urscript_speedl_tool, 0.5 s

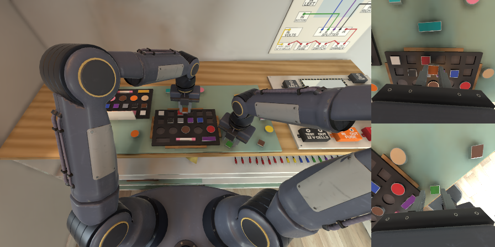R 173 563 292, 0 100 0, 79 0 -61, 38. L -2 545 435, -1 100 0, 100 1 -6, 25. Base. Head -1 56. Camera 611, 0 83 55, 100 0 0

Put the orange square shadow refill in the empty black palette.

speedl(in_tool([0.001, 0.009, 0.004, 0.01, -0.01, 0.02]), a=5) # right
rq_move(167) # right
speedl(in_tool([0.020, 0.037, 0.033, -0.01, 0.00, -0.14]), a=5) # left
rq_move(212) # left
set_base([0.000, 0.000, 0.000])
set_head([0.00, 0.00])
